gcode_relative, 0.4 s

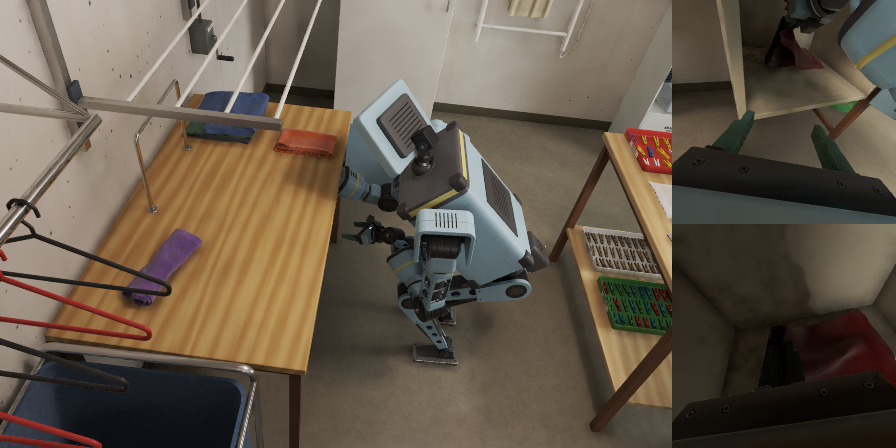R 751 -249 538, 84 6 -54, 6 -100 -1, 7. L 435 -110 486, 82 -43 -39, -47 -88 -2, 80. Base. Camera 400 1460 1994, 5 -73 -69, -99 -12 6

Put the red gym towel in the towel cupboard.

T1 G91 G1 X3.7 Y5.3 Z-17.3 A-1.0 B2.5 C1.0 S7.4
